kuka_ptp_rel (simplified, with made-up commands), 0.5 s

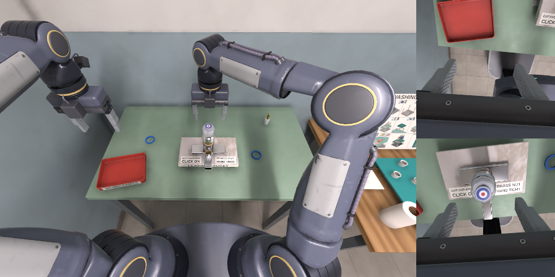R joints -20 38 22 72 -29 86 46, 480 -6 266, 0 0 -100, -2 -100 0, 84. L joints -21 -1 -18 91 -20 90 3, 370 303 333, 0 0 -100, 0 -100 0, 84. Torso joints 506. Base. Head 0 52. Camera 48 1 693, 61 0 -79, 0 -100 0

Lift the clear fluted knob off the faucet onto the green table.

R: PTP_REL {A1 0.27, A2 0.93, A3 -0.45, A4 1.85, A5 -0.34, A6 -2.69, A7 0.62}
